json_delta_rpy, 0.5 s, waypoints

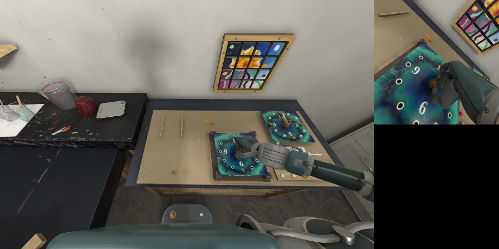R 382 -263 857, -1 0 -100, 100 8 -1, 11, tips 17 28 107, 19 65 107, 6 45 63, -10 43 56, -22 42 51. Base. Head 0 54. Camera 124 -5 1441, 59 0 -81, 0 -100 0

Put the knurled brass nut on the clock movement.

{"arm": {"position": {"x": -3.2, "y": 0.8, "z": -1.4}, "rotation": {"roll": 0.2, "pitch": 0.1, "yaw": -62.2}, "grip": 0.00, "thumb": {"thumb_x": 1.1, "thumb_y": 12.8, "thumb_z": -6.1}, "index": {"index_x": 1.0, "index_y": -14.0, "index_z": -7.0}, "middle": {"middle_x": 0.0, "middle_y": -0.8, "middle_z": 0.8}, "ring": {"ring_x": -0.1, "ring_y": -0.8, "ring_z": 0.6}, "little": {"little_x": 0.7, "little_y": 0.1, "little_z": 0.7}}, "base": {"forward": 0.1, "left": -0.6, "turn_left": 0.0}, "head": {"pan": 0.0, "tilt": -0.1}}
